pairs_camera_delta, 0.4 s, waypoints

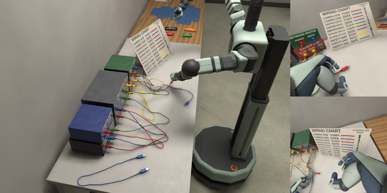R 231 -548 1741, -9 95 -30, -55 21 81, 14, tips 14 20 91, 14 58 91, 6 36 62, -8 34 55. L 222 -122 1686, 26 30 92, 90 26 -34, 15, tips 14 -20 90, 14 -58 92, 5 -36 63, -8 -34 55. Base. Camera 1867, -1 -76 -65

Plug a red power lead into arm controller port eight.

R: position x=+0 y=+0 z=+0 rotation rx=+0.1 ry=+0.0 rz=+0.0 grip=+1 thumb thumb_x=+0 thumb_y=+0 thumb_z=+0 index index_x=+0 index_y=+1 index_z=+0 middle middle_x=+0 middle_y=+0 middle_z=+0 ring ring_x=+0 ring_y=+0 ring_z=+0 | L: position x=-35 y=+13 z=+47 rotation rx=-6.1 ry=-2.2 rz=+2.7 grip=-3 thumb thumb_x=+1 thumb_y=-2 thumb_z=+1 index index_x=+0 index_y=+2 index_z=+0 middle middle_x=-1 middle_y=+0 middle_z=+0 ring ring_x=+0 ring_y=+0 ring_z=+1 | base forward=+0 left=+0 turn_left=+0.0
